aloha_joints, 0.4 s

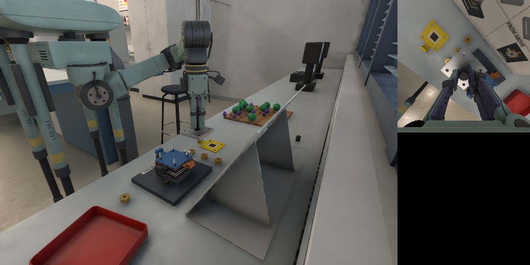R joints -76 106 71 115 67 100 -88, 617 103 159, 0 0 -100, 70 -72 0, 20. Torso joints 561. Base. Camera 953 -372 386, -52 75 -42, 82 57 -1
[-1.325, 1.846, 1.232, 2.011, 1.170, 1.745, -1.541, 0.17, 0.561, 0.000, 0.000, 0.000]

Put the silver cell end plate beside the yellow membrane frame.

[-1.460, 1.833, 1.317, 1.856, 1.248, 1.733, -1.228, 0.00, 0.561, 0.000, 0.000, 0.000]
